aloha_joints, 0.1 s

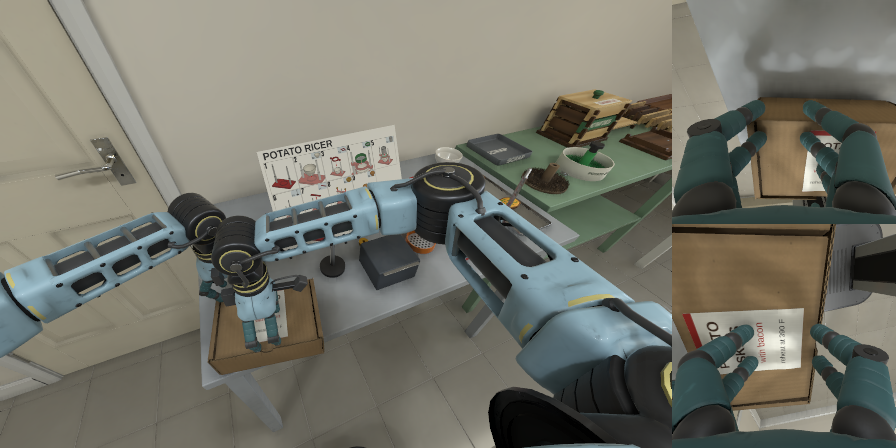R joints 86 16 -98 96 -90 81 90, 399 8 96, -9 1 -100, -98 18 9, 54, tips 19 -37 130, 19 33 131, -19 39 131, -19 -36 130. L joints 82 22 -92 83 -99 82 -38, 513 58 96, 5 -1 -100, -16 -99 0, 36, tips 19 26 131, 19 -26 131, -19 -27 131, -19 26 131. Torso joints 703. Base. Head -22 44. Camera 128 -31 607, 67 -27 -70, -37 -93 0
[1.427, 0.380, -1.608, 1.441, -1.733, 1.434, -0.657, 0.32, 0.019, 0.026, 0.131, 0.019, -0.026, 0.131, -0.019, -0.027, 0.131, -0.019, 0.026, 0.131, 1.494, 0.282, -1.715, 1.676, -1.576, 1.417, 1.572, 0.48, 0.019, -0.037, 0.130, 0.019, 0.033, 0.131, -0.019, 0.039, 0.131, -0.019, -0.036, 0.130, 0.703, 0.000, 0.000, 0.000, -0.383, 0.768]

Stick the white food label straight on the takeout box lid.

[1.419, 0.382, -1.612, 1.442, -1.740, 1.423, -0.656, 0.32, 0.019, 0.027, 0.131, 0.019, -0.026, 0.131, -0.019, -0.026, 0.131, -0.019, 0.026, 0.131, 1.483, 0.280, -1.709, 1.668, -1.560, 1.415, 1.563, 0.36, 0.019, -0.029, 0.130, 0.019, 0.022, 0.129, -0.019, 0.028, 0.130, -0.019, -0.024, 0.129, 0.702, 0.000, 0.000, 0.000, -0.383, 0.768]
